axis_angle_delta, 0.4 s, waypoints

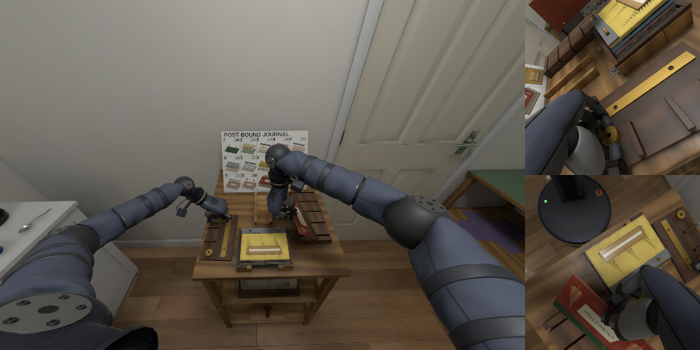R 522 51 156, 34 -56 -76, -56 53 -64, 0, tips 17 40 124, 21 53 126, 6 50 124, -13 47 121, -28 49 109. L 505 344 5, 0 0 -100, -32 95 0, 12, tips 17 -27 107, 18 -64 108, 6 -43 71, -10 -41 63, -21 -40 57. Base. Camera 131 28 631, 74 25 -63, 32 -95 0

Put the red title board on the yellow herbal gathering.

right position: -4.6 1.8 -1.3; rotation: -0.29 -0.30 0.91 32.7; thumb: 0.4 3.6 -2.1; index: -0.3 -2.6 -1.4; middle: -0.1 -1.0 -0.6; ring: 0.1 -0.4 -0.2; little: 0.0 0.0 0.0
left position: 0.0 0.0 0.0; gripper: 1.0; thumb: 0.0 -0.1 0.0; index: 0.0 0.2 -0.1; middle: 0.0 0.0 0.1; ring: 0.0 0.0 0.0; little: 0.0 0.0 0.1
base: 0.0 0.0 0.0
